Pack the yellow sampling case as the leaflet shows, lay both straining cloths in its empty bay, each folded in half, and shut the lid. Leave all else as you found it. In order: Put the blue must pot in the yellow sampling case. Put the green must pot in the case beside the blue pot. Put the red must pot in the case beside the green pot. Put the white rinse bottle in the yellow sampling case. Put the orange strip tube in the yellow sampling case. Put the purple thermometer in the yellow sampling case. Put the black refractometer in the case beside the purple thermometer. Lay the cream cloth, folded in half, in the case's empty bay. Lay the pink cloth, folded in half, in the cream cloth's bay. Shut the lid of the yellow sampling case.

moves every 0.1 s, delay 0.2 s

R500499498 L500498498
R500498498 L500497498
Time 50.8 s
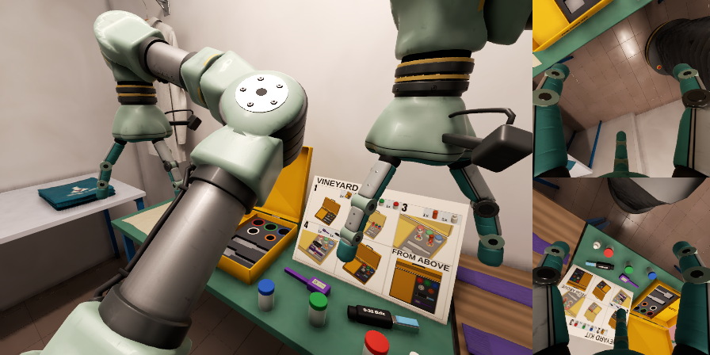C519 R539539309500600500415500553142t500418647i571541647m429541647e582501257 L445541351500600500585500447142t500582647i571459647m429459647e500509316 E532519

R500494498e500496501 L500494498e501497501
R500488498e500491501 L500488498e501492502
R500482498e501484502 L500482498e501485502
R500477498e501479502 L500476498e501479502
R501472498e500474501 L501471498e500474501
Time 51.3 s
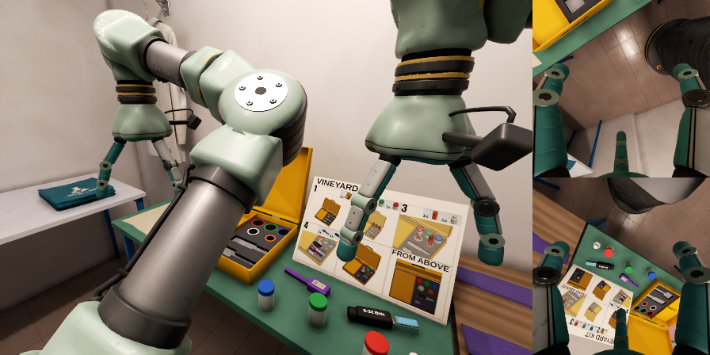C519 R539539308500600500415500553142t500418647i571541647m429541647e582501256 L445541351500600500585500447142t500582647i571459647m429459647e499509316 E532519

R501466498e497471500 L501466499e499471499
R501466498e497471500 L501466499e499471499
R500468498e498472501 L500468498e499473500
R500471498e499473501 L500471498e500474501
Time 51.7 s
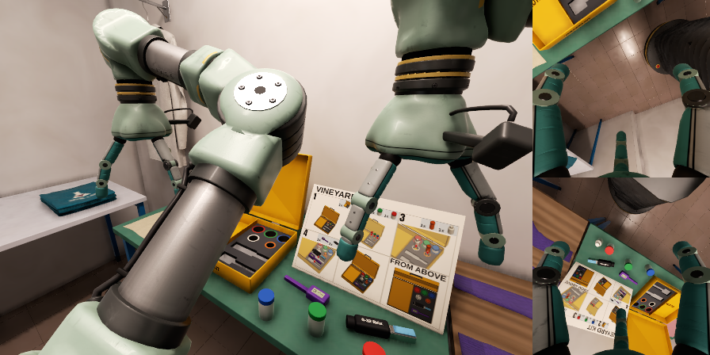C519 R539538308500600500415500553142t500418647i571541647m429541647e582501256 L445541351500600500585500447142t500582647i571459647m429459647e499508316 E532519

R500472499e499474501 L500471498e500475501
R500473499e500475502 L501473499e501476502
R500473498e500475502 L501472498e501475502
R500473498e501475502 L500473498e501475502
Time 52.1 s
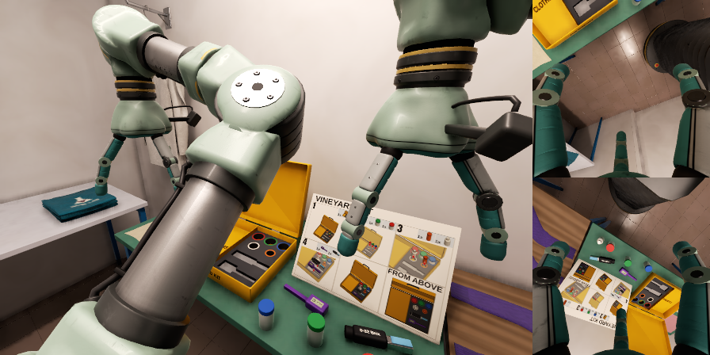C519 R539537308500600500415500553142t500418647i571541647m429541647e581500256 L445540351500600500585500447142t500582647i571459647m429459647e499507316 E532519

R501472498e501474501 L500471498e501474501
R501471498e500473501 L500470498e500474501
R501472498e500474501 L500471498e501475502
R500472498e500474501 L500471498e501475502
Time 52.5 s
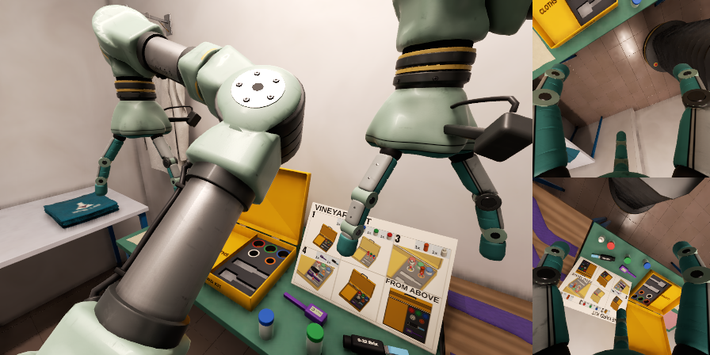C519 R539537308500600500415500553142t500418647i571541647m429541647e581500256 L445540351500600500585500447142t500582647i571459647m429459647e499508316 E532519

R500472498e500474502 L500472498e501475502
R500472498e500474502 L501471498e501474501
R500472498e501474502 L501472498e501474501
R500472498e501474502 L501471498e501474501
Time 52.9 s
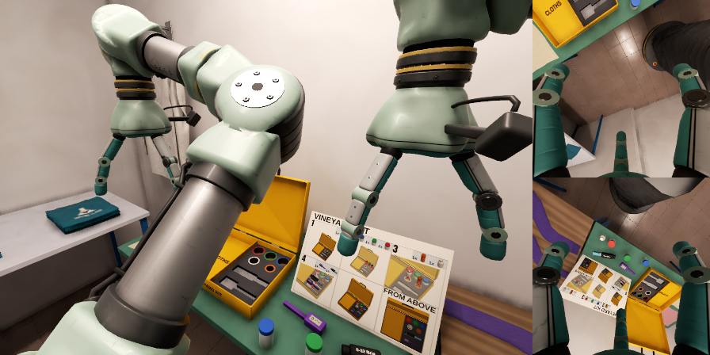C519 R539537308500600500415500553142t500418647i571541647m429541647e581500256 L445540351500600500585500447142t500582647i571459647m429459647e499508316 E532519

R501472498e501474502 L500471498e501474502
R501472498e501474502 L500471498e501475502
R501472498e501474502 L500472498e501475502
R500473498e501474502 L501473498e502476502
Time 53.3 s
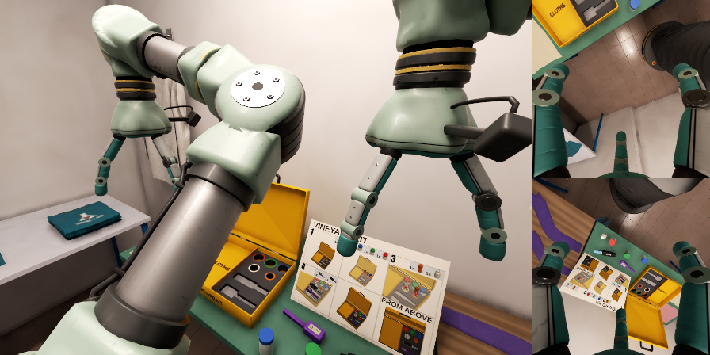C519 R539538308500600500415500553142t500418647i571541647m429541647e581500256 L445540351500600500585500447142t500582647i571459647m429459647e499507315 E532519

R500476498e503476503 L501476498e503478504
R500481497e504481503 L501481498e503482504
R500488497e503488503 L500487498e502489503
R501494498
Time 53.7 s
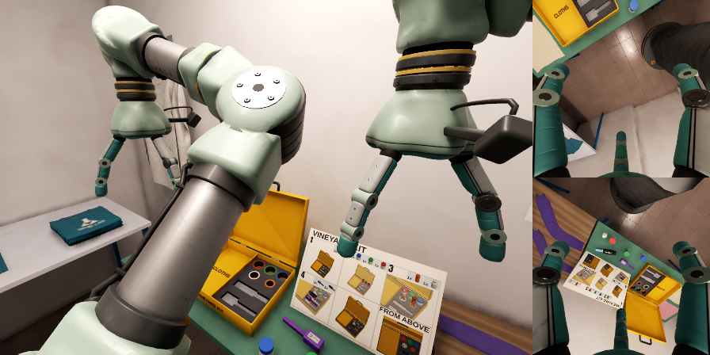C519 R539538309500600500415500553142t500418647i571541647m429541647e581500256 L445540351500600500585500447142t500582647i571459647m429459647e499508316 E532519

hold
hold
hold
hold
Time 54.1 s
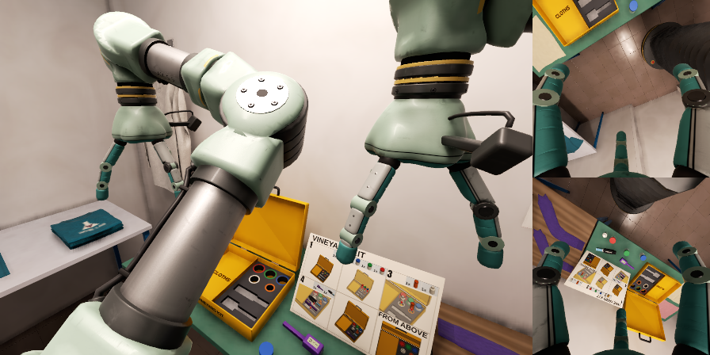C519 R539540308500600500415500553142t500418647i571541647m429541647e582501257 L445542351500600500585500447142t500582647i571459647m429459647e500509316 E532519

hold
B501502500
R500498498 B502506500
B503512499
B504518499
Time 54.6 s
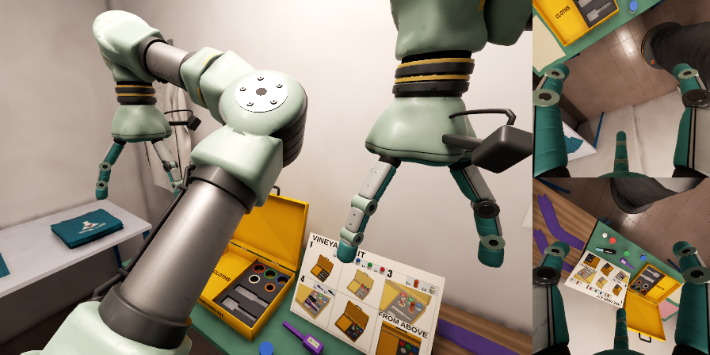C519 R539539308500600500415500553142t500418647i571541647m429541647e582501257 L445541351500600500585500447142t500582647i571459647m429459647e499509316 E532519

B506523499
B508528499
B509533499
B510538499
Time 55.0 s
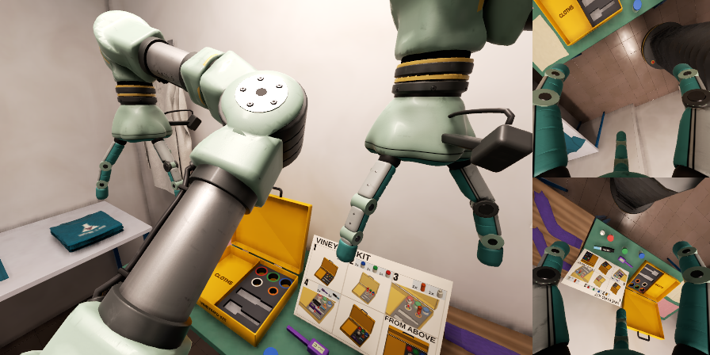C519 R539539309500600500415500553142t500418647i571541647m429541647e581501258 L445541351500600500585500447142t500582647i571459647m429459647e498509317 E532519

B511542498
B512546498
B513550498
B514553498
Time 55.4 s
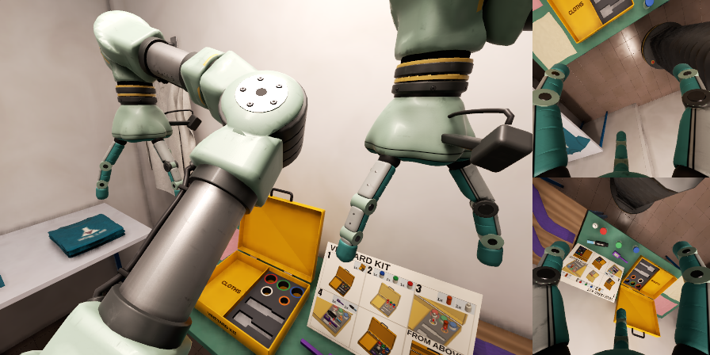C519 R539539309500600500415500553142t500418647i571541647m429541647e582501257 L445541351500600500585500447142t500582647i571459647m429459647e499509317 E532519

B515556497
B515559497
B516561497
L499499499 B516562498
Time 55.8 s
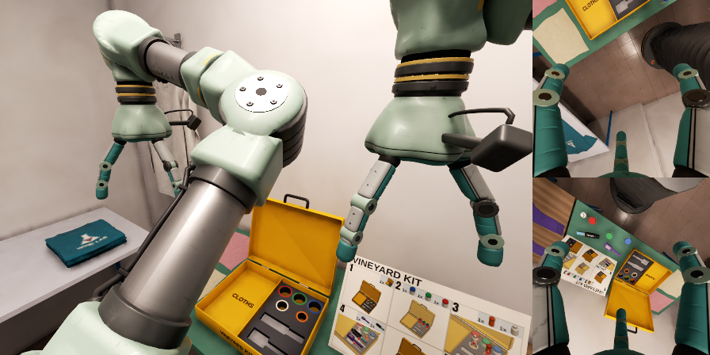C519 R539539309500600500415500553142t500418647i571541647m429541647e582501257 L445541351500600500585500447142t500582647i571459647m429459647e499509317 E532519

B517563498
B517564497
B517565497
B517565497
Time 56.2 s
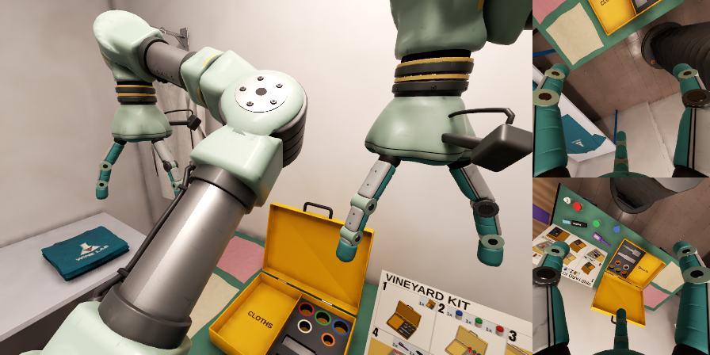C519 R539539309500600500415500553142t500418647i571541647m429541647e582501257 L445541351500600500585500447142t500582647i571459647m429459647e499509316 E532519

B517564497
B516562498
B516560498
B515558498
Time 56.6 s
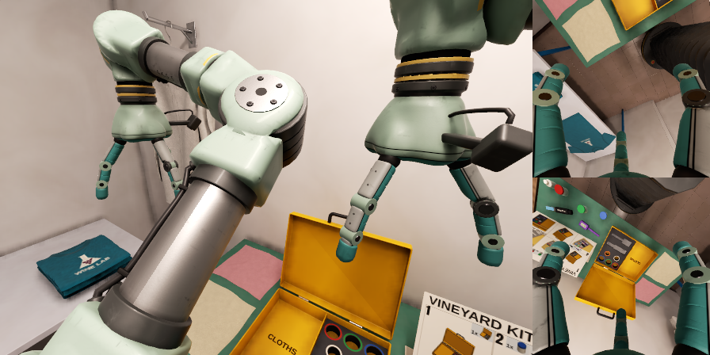C519 R539539308500600500415500553142t500418647i571541647m429541647e582501256 L445541351500600500585500447142t500582647i571459647m429459647e500509316 E532519

B515556497
B514553497
B513549498
B512545499
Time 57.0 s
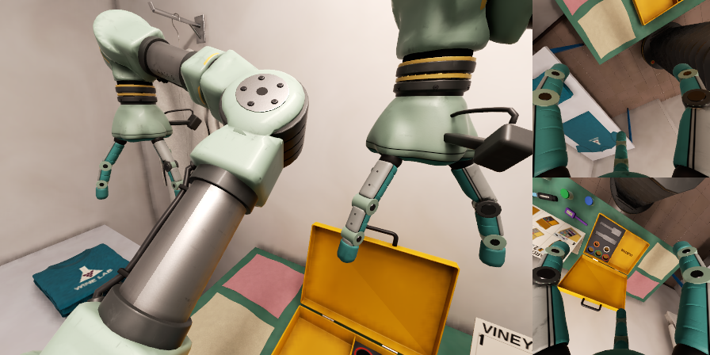C519 R540539308500600500415500553142t500418647i571541647m429541647e583501256 L445541351500600500585500447142t500582647i571459647m429459647e500509316 E532519

B511542498
B510538498
B508533499
B507527499
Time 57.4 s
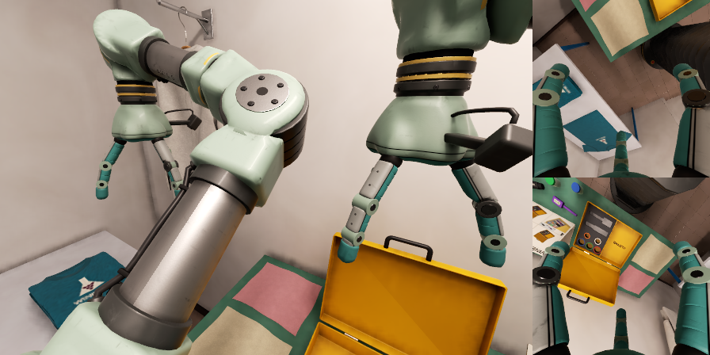C519 R540539308500600500415500553142t500418647i571541647m429541647e583501256 L445541351500600500585500447142t500582647i571459647m429459647e500509315 E532519

B506522499
B504517499
B503512499
B502506500
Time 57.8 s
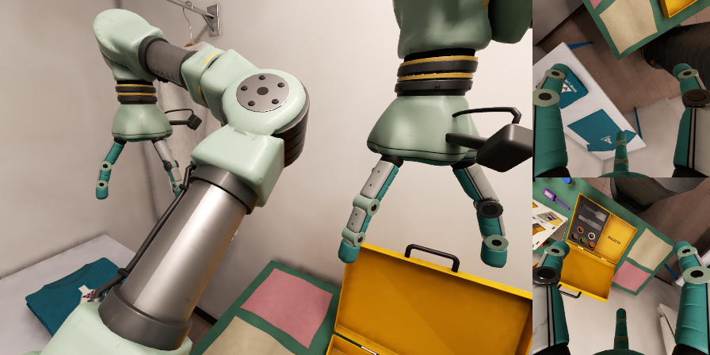C519 R540539308500600500415500553142t500418647i571541647m429541647e584501255 L445541351500600500585500447142t500582647i571459647m429459647e501508315 E532519

hold
hold
hold
hold
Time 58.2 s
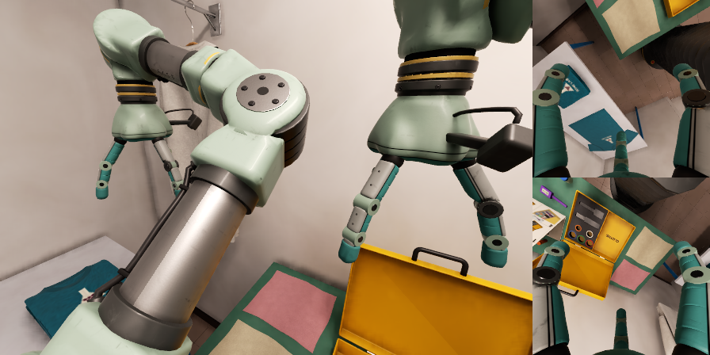C519 R540539308500600500415500553142t500418647i571541647m429541647e583501255 L445541351500600500585500447142t500582647i571459647m429459647e501508315 E532519

hold
hold
hold
hold
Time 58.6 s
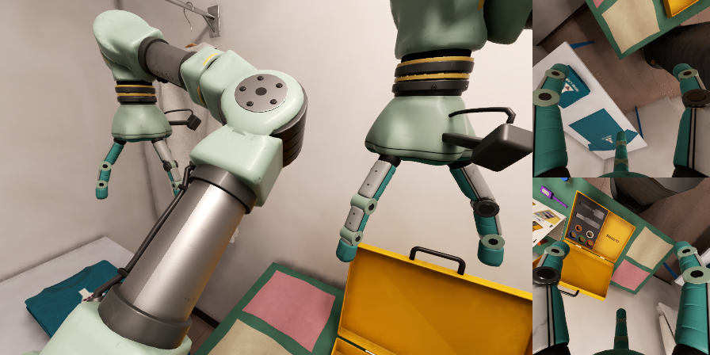C519 R539539309500600500415500553142t500418647i571541647m429541647e582501257 L445541351500600500585500447142t500582647i571459647m429459647e499509316 E532519

hold
hold
E491507
E468527
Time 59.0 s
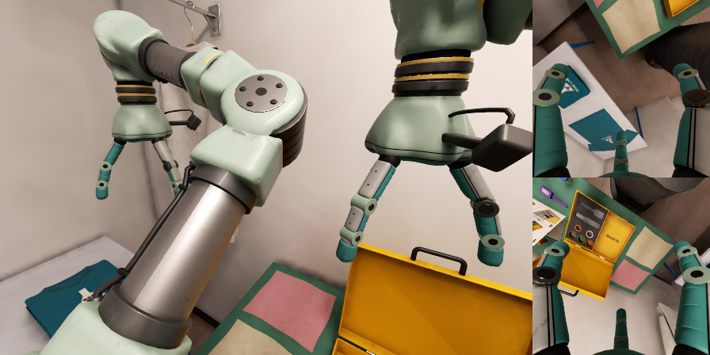C519 R539539308500600500415500553142t500418647i571541647m429541647e582501256 L445541351500600500585500447142t500582647i571459647m429459647e500509316 E532519

E436554
E408578
E396588
E405580
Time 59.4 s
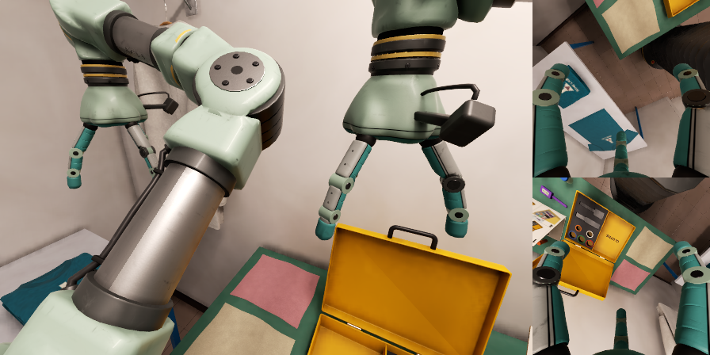C524 R530537312500600500410500543142t500418647i571541647m429541647e578499265 L432539344500600500590500457142t500582647i571459647m429459647e490507315 E526524

E433556
hold
hold
hold
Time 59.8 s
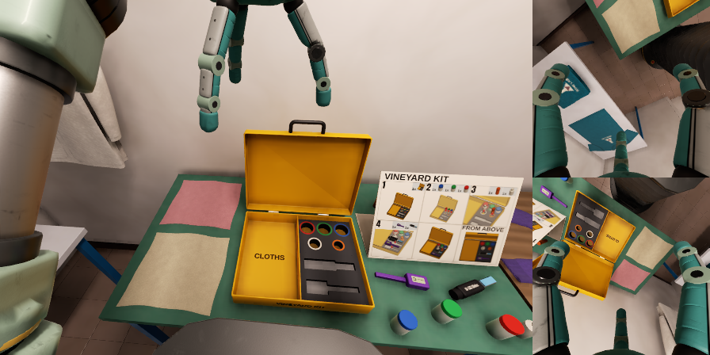C544 R495530318500600500400500505142t500418647i571541647m429541647e557491294 L391532309500600500600500495142t500582647i571459647m429459647e456499305 E503544

hold
hold
hold
R506505497t500502500i499499500m501499500
R512512496t500510500i492495500m508495500
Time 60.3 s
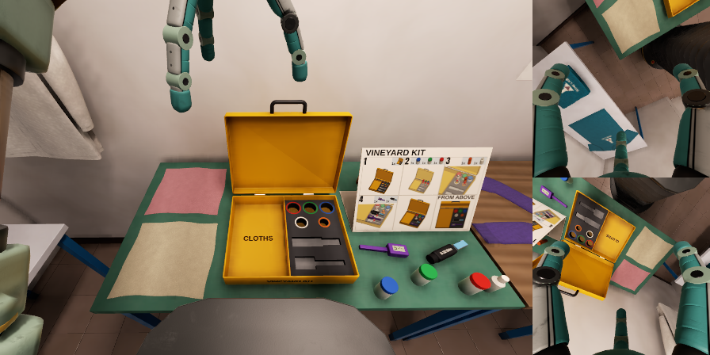C546 R490529318500600500400500499142t500418647i571541647m429541647e554491297 L387531303500600500600500501142t500582647i571459647m429459647e452498303 E500546

R521524495t500512500i490494500m510494500
R529533494t500510500i491495500m509495500
R536542493t500507499i491495499m509495499
R540546492t500506500i491495500m509495500
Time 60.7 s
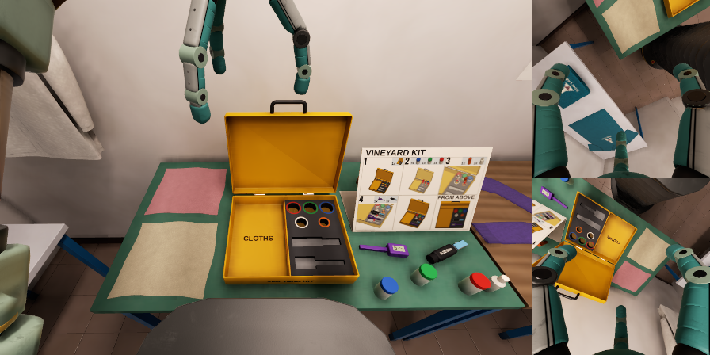C546 R494534317500600500400500499127t500429647i562536647m438536647e558493299 L387531304500600500600500501142t500582647i571459647m429459647e452498303 E500546

R542549491t500505500i491495500m509495500
R542550490t500506500i490494500m510494500
R542550490t500507500i490494500m510494500
R542550490t500508500i491495500m509495500 L500499498
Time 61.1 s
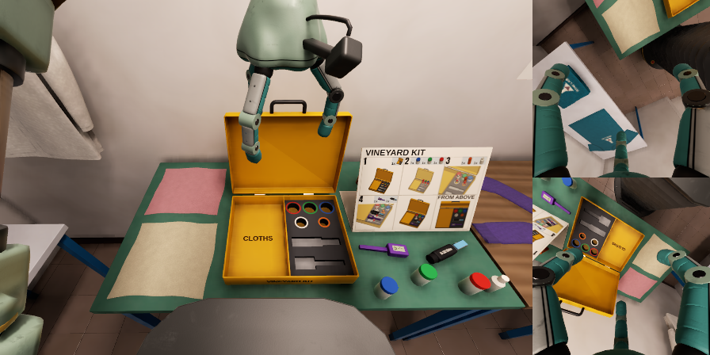C546 R506549315500600500400500499106t500436647i552530647m448530647e573502305 L387531303500600500600500501142t500582647i571459647m429459647e452498303 E500546

R542550491t500508500i496498500m504498500
R541550491t500508500i497498500m503498500
R541550491t500508500
R541550490500499500500t500502500i491495499m509495499
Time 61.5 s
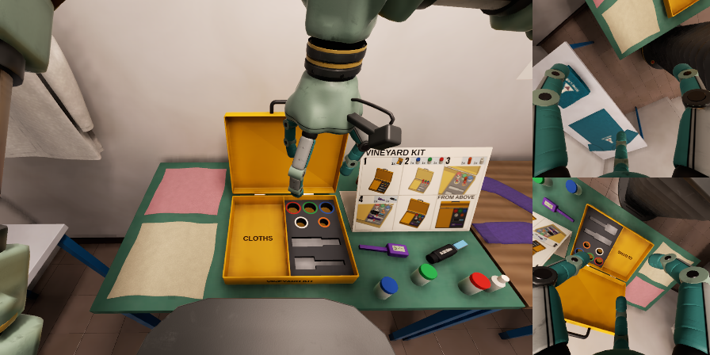C546 R520566313500600500400500499086t500446647i543525647m457525647e588513307 L387531303500600500600500501142t500582647i571459647m429459647e452498303 E500546

R542551490t500502500i499500500m501500500
R541550490t500506499i493496499m507496499
R541550491t500502500i503502500m497502500
R541550491
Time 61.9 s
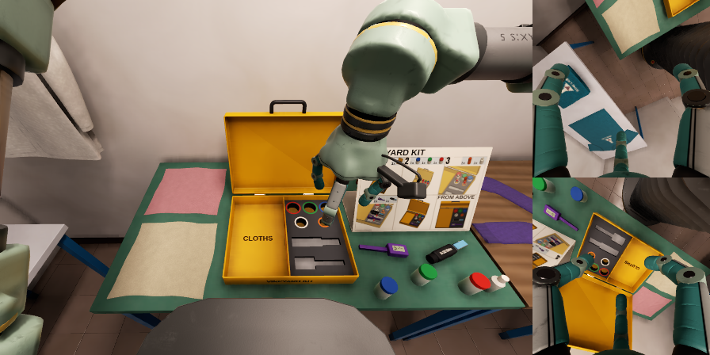C546 R534584310500600500400500499076t500451647i538522647m462522647e602525306 L387531303500600500600500501142t500582647i571459647m429459647e452498303 E500546

R541550491
R541550492
R541550493
R541550494
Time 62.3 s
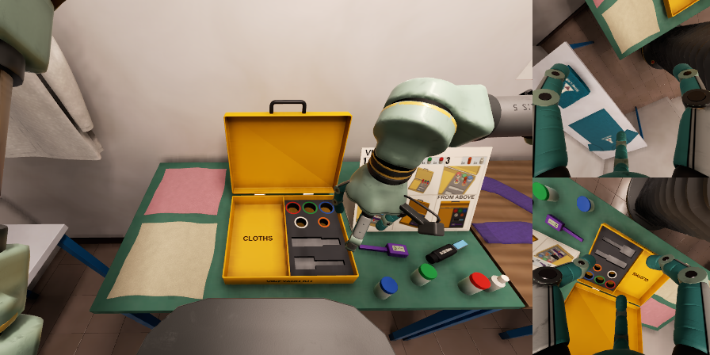C546 R547601308500600500400500499077t500453647i540523646m460523646e615538300 L387531303500600500600500501142t500582647i571459647m429459647e452498303 E500546

R541550493
R541550492
R540550490e526523464
R540549489e523521463
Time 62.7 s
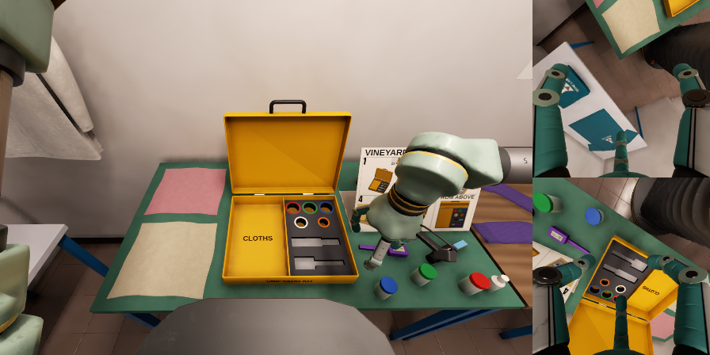C546 R561618306499600500400499499078t500453647i541524646m459524646e627549289 L387531304500600500600500501142t500582647i571459647m429459647e451498303 E500546

R539549488
R538550489
R535549490
R530546492
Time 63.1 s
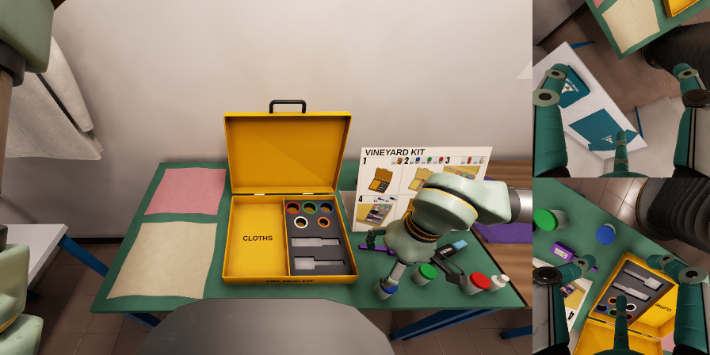C546 R574634303499600500400499499078t500453647i541524646m459524646e635556277 L387531304500600500600500501142t500582647i571459647m429459647e451498303 E500546

R522538494
R513529496
R506517498
hold
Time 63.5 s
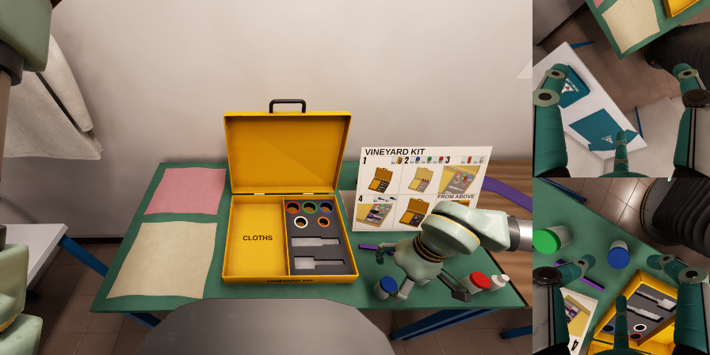C546 R584649301500600500400500499078t500453647i541524646m459524646e639563268 L387530304500600500600500501142t500582647i571459647m429459647e451498303 E500546

hold
hold
hold
hold
hold
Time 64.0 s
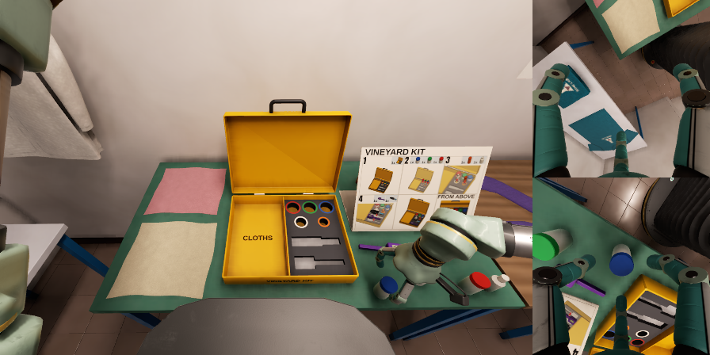C546 R585653301500600500400500499078t500453647i541524646m459524646e639564267 L387530304500600500600500501142t500582647i571459647m429459647e451498303 E500546

R498497498
hold
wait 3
R499504499t500505500i496497500m504497500
R499510499
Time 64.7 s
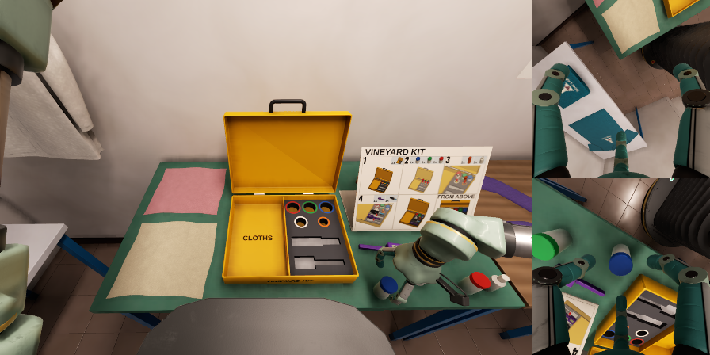C546 R585652301500600500400500499078t500453647i541524646m459524646e639564267 L387530304500600500600500501142t500582647i571459647m429459647e451498303 E500546

R499517499500499500500t500505500i496498500m504498500
R499521500t500505500i496498500m504498500
R499521500t500505500i496498500m504498500e494507511
R499518499t500505500i496498500m504498500
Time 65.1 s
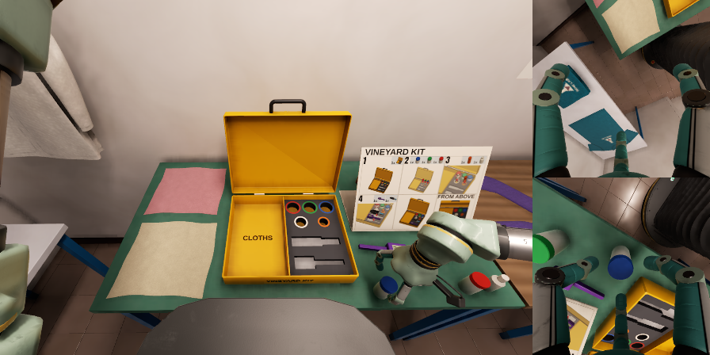C546 R585656301500600500400500498069t500458647i537521646m463521646e639566268 L387530304500600500600500501142t500582647i571459647m429459647e451498303 E500546

R499511499t500505500i496498500m504498500
Rt500505500i496498500m504498500
Rt500505500i496498500m504498500
Rt500505500i496498500m504498500
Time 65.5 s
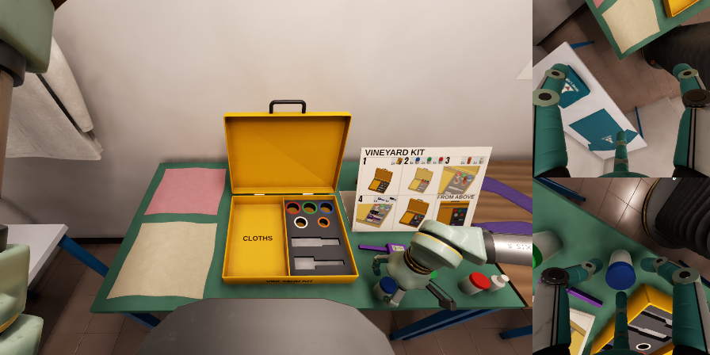C546 R585663301500600500400500498058t500464647i533519647m467519647e638568270 L387531304500600500600500501142t500582647i571459647m429459647e451498303 E500546

Rt500505500i496498500m504498500
Rt500505500i496497500m504497500
Rt500505500i496497500m504497500
Rt500505500i496497500m504498500
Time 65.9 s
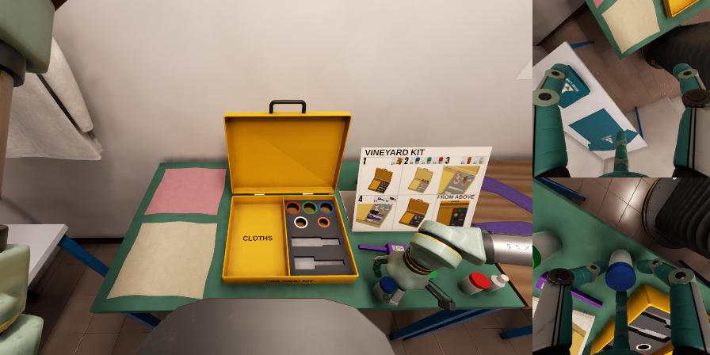C546 R585663301500600500400500498047t500470647i528516646m472516646e637568271 L387531304500600500600500501142t500582647i571459647m429459647e451498303 E500546

Rt500505500i496498500m504498500
Rt500501500i496498500m499500500
Rt500502500i499500500m501499500
Rt500507497i493496497m508495497
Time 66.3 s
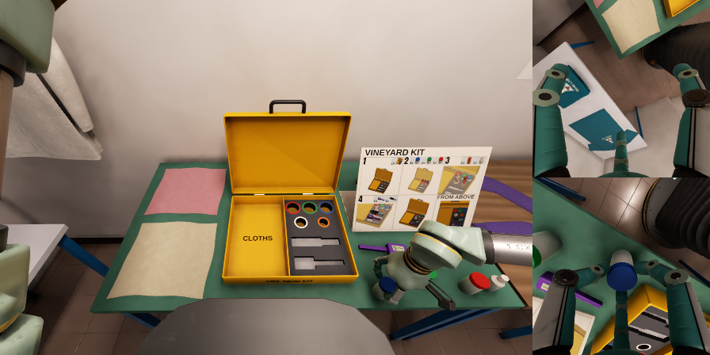C546 R585663301500600500400500498039t500475647i524514647m475515647e637568271 L387531304500600500600500501142t500582647i571459647m429459647e451498303 E500546

Rt500511496i489493495m514492495
hold
hold
hold
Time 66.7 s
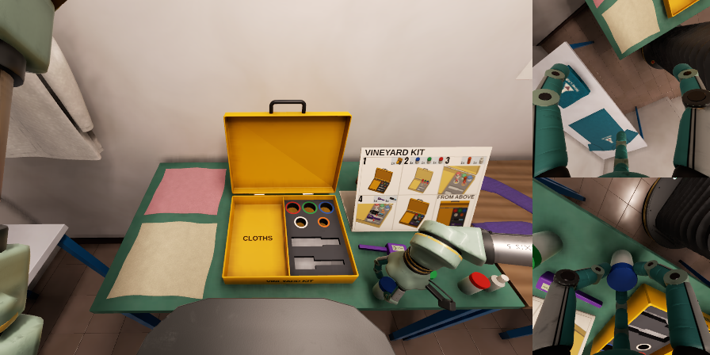C546 R585663301500600500400500498036t500476647i523513646m476515647e637568271 L387531304500600500600500501142t500582647i571459647m429459647e451498303 E500546

R499485499
R499471499
R498453502
R495444506500498500500
R487447520500495500500
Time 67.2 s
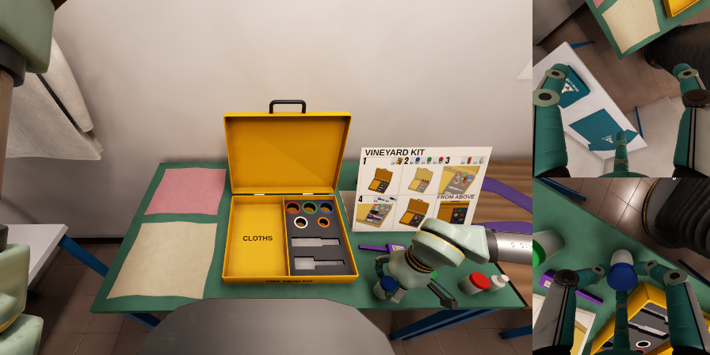C546 R585659301500600500400500498036t500476647i523513646m476515647e638567269 L387531304500600500600500501142t500582647i571459647m429459647e451498303 E500546

R479458535500492500500t500511496i487494495m513491494
R472474549500489499500t500512495i485493494m515490493e475488551
R469486556500487499500t500509496i489495496m511492495e467491558
R467493560500487500500e463493558
